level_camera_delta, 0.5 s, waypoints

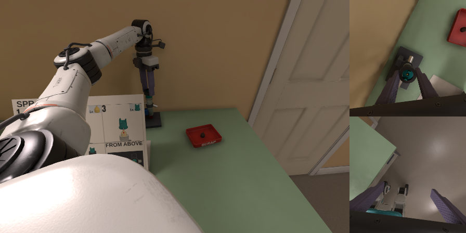R 371 174 -24, 0 100 0, 57 0 -82, 128. L -125 334 664, 0 100 0, 68 0 -73, 43. Base. Head 55 36. Camera 514, 0 59 81, 100 0 0

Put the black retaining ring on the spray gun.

R500500500 L499511500500500500490 B500500500 E500500
